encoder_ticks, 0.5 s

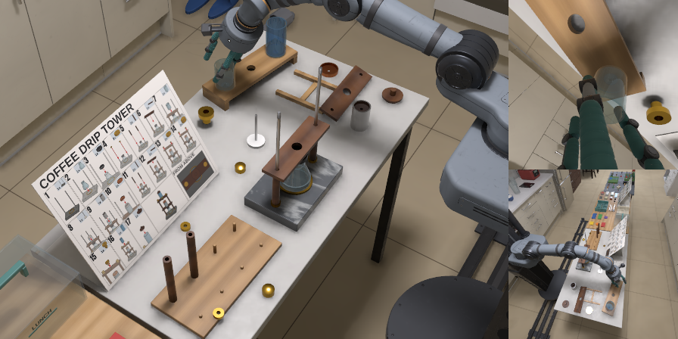R joints 12 -15 70 50 -12 39 84, 844 -10 98, 44 0 -90, -90 0 -44, 65. Torso joints 770. Base. Camera -74 1192 1369, 37 -55 -74, -83 -56 0
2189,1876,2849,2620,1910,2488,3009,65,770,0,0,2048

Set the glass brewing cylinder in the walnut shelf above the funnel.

2188,1878,2818,2627,1904,2514,3000,62,770,0,0,2048
